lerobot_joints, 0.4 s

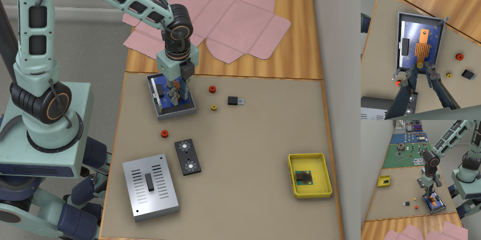R joints -58 9 -38 128 8 45 -116, 353 135 60, 0 0 -100, 75 66 0, 21. Torso joints 238. Base. Camera 417 -712 1176, -4 56 -82, 100 6 -1
{"j1.pos": -58.2, "j2.pos": 8.8, "j3.pos": -37.9, "j4.pos": 128.0, "j5.pos": 7.6, "j6.pos": 45.3, "j7.pos": -115.9, "grip.pos": 15, "t1.pos": 238.0, "forward.pos": 0.0, "left.pos": 0.0, "turn_left.pos": 0.0}

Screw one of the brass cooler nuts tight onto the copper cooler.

{"j1.pos": -55.0, "j2.pos": 8.7, "j3.pos": -34.0, "j4.pos": 127.6, "j5.pos": 6.4, "j6.pos": 45.2, "j7.pos": -134.2, "grip.pos": 11, "t1.pos": 238.0, "forward.pos": -0.1, "left.pos": 0.0, "turn_left.pos": 0.0}
